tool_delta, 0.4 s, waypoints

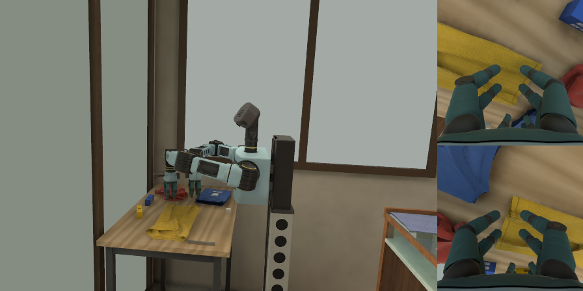R -112 567 1797, 0 100 1, 23 1 -97, 31, tips 19 -23 131, 19 24 131, -19 23 131, -19 -23 131. L -237 564 1737, 0 100 -1, -32 1 95, 30, tips 18 23 131, 19 -23 132, -19 -23 131, -19 23 131. Base. Camera 1450, 1 16 99, 100 -4 0

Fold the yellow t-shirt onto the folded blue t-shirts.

R501512528500500533500i500500500m500500500r500499500 L486549530499501541499t500501500i500500500m500499500r500501500 B500500500
